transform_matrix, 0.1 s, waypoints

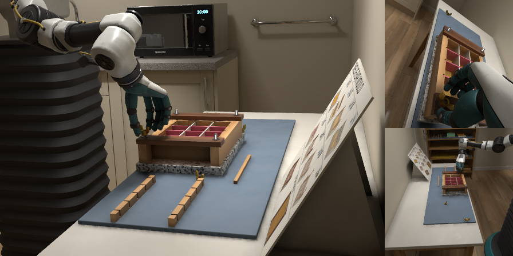R 497 -426 111, -1 4 -100, 28 96 4, 33, tips 15 23 124, 21 71 125, 4 71 126, -12 71 122, -27 73 110. Base. Camera 912 -1487 387, -26 93 -24, 96 26 -4
matrix: -0.959 0.283 -0.008 0.497 0.283 0.958 0.044 -0.426 0.020 0.040 -0.999 0.111; gripper: 0.033; thumb: 0.015 0.023 0.124; index: 0.021 0.071 0.125; middle: 0.004 0.071 0.126; ring: -0.012 0.071 0.122; little: -0.027 0.073 0.110
base: 0.000 0.000 0.000

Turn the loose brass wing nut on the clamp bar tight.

matrix: -0.959 0.284 -0.007 0.497 0.284 0.958 0.042 -0.428 0.018 0.038 -0.999 0.111; gripper: 0.034; thumb: 0.015 0.022 0.124; index: 0.021 0.071 0.126; middle: 0.004 0.070 0.125
base: 0.000 0.000 -0.001
